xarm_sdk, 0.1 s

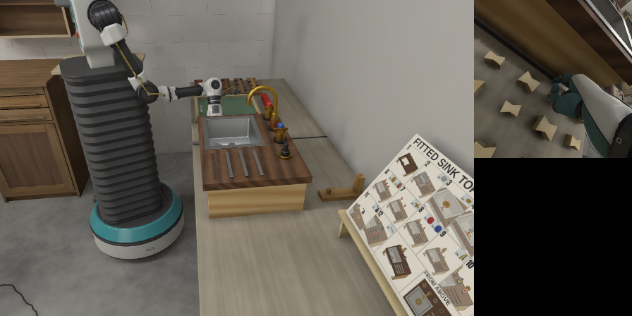R 406 -381 19, 4 10 -99, -33 -94 -11, 0, tips 33 78 95, 29 111 121, 5 40 64, -10 38 58, -22 38 55. Base. Camera -177 -1703 786, 39 75 -54, 89 -46 1
arm.set_servo_cartesian([406.1, -381.4, 18.7, -173.9, -0.1, -19.1])
arm.set_gripper_position(0)
arm.move_thumb(33.1, 77.8, 94.6)
arm.move_index(29.1, 110.7, 121.0)
arm.move_middle(5.4, 39.9, 64.3)
arm.move_ring(-10.2, 37.5, 58.5)
arm.move_little(-22.0, 37.6, 54.6)
base.move(0.0, 0.0, 0.0)

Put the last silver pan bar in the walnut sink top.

arm.set_servo_cartesian([388.6, -375.4, 19.0, -173.9, 0.1, -19.2])
arm.move_thumb(33.1, 77.8, 94.5)
arm.move_index(28.8, 110.8, 120.9)
arm.move_middle(5.4, 39.9, 64.2)
arm.move_ring(-10.3, 37.5, 58.7)
arm.move_little(-21.6, 37.4, 55.2)
